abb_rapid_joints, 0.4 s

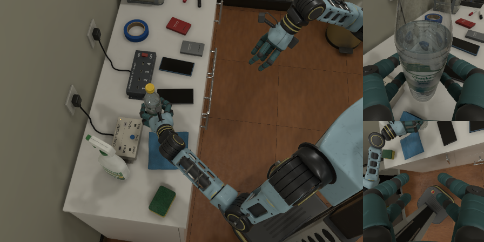R joints 69 27 -50 111 84 -90 133, 434 19 357, 11 55 -83, 57 -72 -40, 42, tips 19 -29 131, 19 29 131, -19 29 131, -19 -29 131. L joints 1 17 12 95 54 -39 50, 601 328 123, 90 -23 -38, -25 -97 0, 50, tips 19 33 131, 19 -34 131, -19 -35 131, -19 33 131. Torso joints 759. Camera 22 589 1314, 36 -23 -90, -58 -81 -2
T_ROB_R: MoveAbsJ [69.4,27.3,-50.2,111.5,83.6,-89.6,132.5], vmax, fine, tool0;
T_ROB_R: g_MoveTo 41.5;
T_ROB_R: Set_thumb [18.6,-28.9,131.3];
T_ROB_R: Set_index [18.6,28.8,131.3];
T_ROB_R: Set_middle [-18.6,28.8,131.3];
T_ROB_R: Set_ring [-18.6,-28.8,131.3];
T_ROB_L: MoveAbsJ [0.9,16.7,11.6,95.1,53.5,-39.2,49.9], vmax, fine, tool0;
T_ROB_L: g_MoveTo 50.4;
T_ROB_L: Set_thumb [18.5,32.8,130.8];
T_ROB_L: Set_index [18.6,-33.8,131.2];
T_ROB_L: Set_middle [-18.6,-34.7,131.1];
T_ROB_L: Set_ring [-18.6,32.9,131.2];
Set_torso [758.8];

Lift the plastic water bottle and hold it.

T_ROB_R: MoveAbsJ [69.3,27.4,-50.1,111.6,83.6,-89.5,132.5], vmax, fine, tool0;
T_ROB_R: g_MoveTo 41.4;
T_ROB_R: Set_index [18.6,28.7,131.3];
T_ROB_R: Set_middle [-18.6,28.7,131.3];
T_ROB_R: Set_ring [-18.6,-28.7,131.3];
T_ROB_L: MoveAbsJ [0.7,16.7,11.8,95.7,53.4,-39.4,50.2], vmax, fine, tool0;
T_ROB_L: g_MoveTo 35.6;
T_ROB_L: Set_thumb [18.6,25.8,129.8];
T_ROB_L: Set_index [18.6,-21.0,129.2];
T_ROB_L: Set_middle [-18.6,-21.9,129.2];
T_ROB_L: Set_ring [-18.6,19.9,129.2];
